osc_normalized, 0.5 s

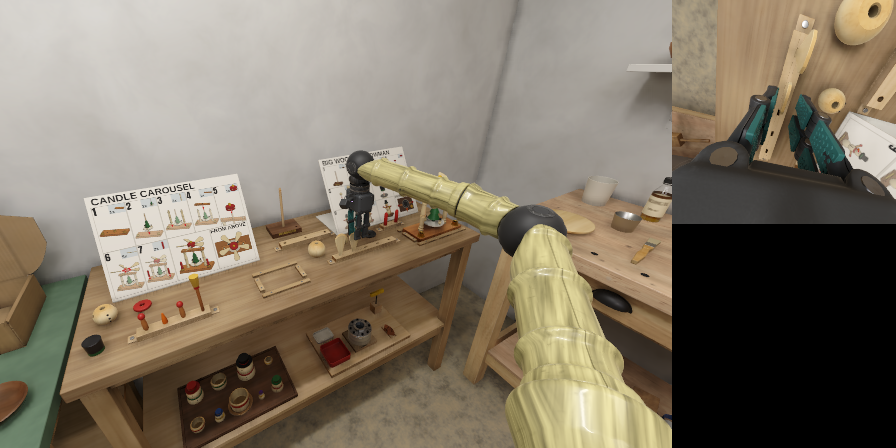R 844 -560 912, 0 0 -100, 100 -2 0, 26. Base. Head -31 28. Camera 129 -48 1416, 76 -45 -48, -51 -86 0

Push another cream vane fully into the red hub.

[0.000, 0.000, -0.024, 0.000, 0.000, 0.000, 1.00, 0.000, 0.000, 0.000, 0.000, 0.000]
